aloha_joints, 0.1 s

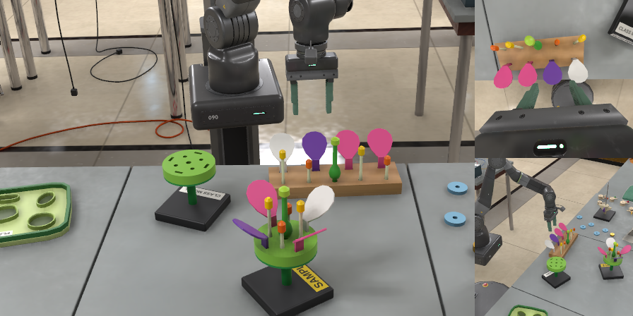R joints -26 30 90 -4 55 33, 530 144 166, 11 -1 -99, -9 -100 0, 62. Torso joints 481. Camera 1963 -106 878, -87 5 -50, 9 99 -6
[-0.455, 0.530, 1.564, -0.067, 0.954, 0.579, 0.57, 0.481]

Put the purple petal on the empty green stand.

[-0.455, 0.537, 1.567, -0.068, 0.944, 0.580, 0.57, 0.481]
